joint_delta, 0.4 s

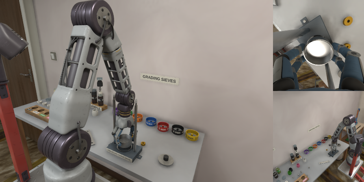R joints 3 16 141 0 23 25, 608 -16 74, 0 0 -100, 89 -46 0, 68, tips 18 -42 146, 18 42 147, -18 41 146, -18 -40 147. Torso joints 430. Base. Camera 6 -414 599, 83 46 -32, 49 -87 3

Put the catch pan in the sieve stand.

R502523510500467498485t499510499i500487499m500488499r500512499 B500500500
